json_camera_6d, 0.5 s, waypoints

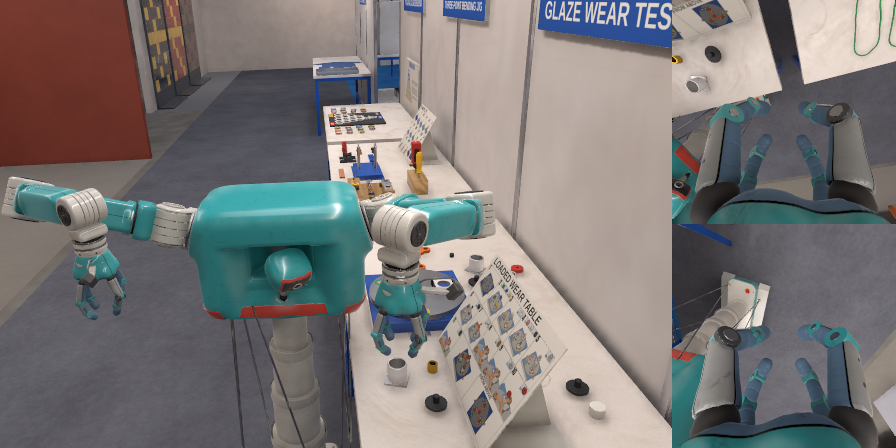R -470 169 1115, 4 92 39, -89 -14 44, 44, tips 0 -29 123, 29 0 123, 0 29 123, -29 0 123. L 112 204 944, 5 92 39, 54 30 -79, 46, tips 0 30 124, 29 0 123, 0 -29 123, -30 0 123. Base. Camera 897, -4 -92 -38
{"right": {"position": [-0.470, 0.169, 1.115], "rotation": [-0.457, 0.368, -0.810, -0.889, -0.145, 0.435], "gripper": 0.044, "thumb": [0.000, -0.029, 0.123], "index": [0.029, 0.000, 0.123], "middle": [0.000, 0.029, 0.123], "ring": [-0.029, 0.000, 0.123]}, "left": {"position": [0.112, 0.204, 0.944], "rotation": [0.842, -0.251, 0.478, 0.537, 0.302, -0.788], "gripper": 0.046, "thumb": [0.000, 0.030, 0.124], "index": [0.029, 0.000, 0.123], "middle": [0.000, -0.029, 0.123], "ring": [-0.030, 0.000, 0.123]}, "base": [0.000, 0.000, 0.000]}

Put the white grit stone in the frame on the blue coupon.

{"right": {"position": [-0.469, 0.168, 1.116], "rotation": [-0.464, 0.364, -0.807, -0.885, -0.148, 0.442], "gripper": 0.044, "thumb": [0.000, -0.029, 0.123], "index": [0.029, 0.000, 0.123], "middle": [0.000, 0.029, 0.123], "ring": [-0.029, 0.000, 0.123]}, "left": {"position": [0.112, 0.202, 0.945], "rotation": [0.842, -0.250, 0.479, 0.538, 0.300, -0.788], "gripper": 0.046, "thumb": [0.000, 0.030, 0.124], "index": [0.030, 0.000, 0.123], "middle": [0.000, -0.030, 0.123], "ring": [-0.030, 0.000, 0.123]}, "base": [0.017, -0.002, 0.033]}
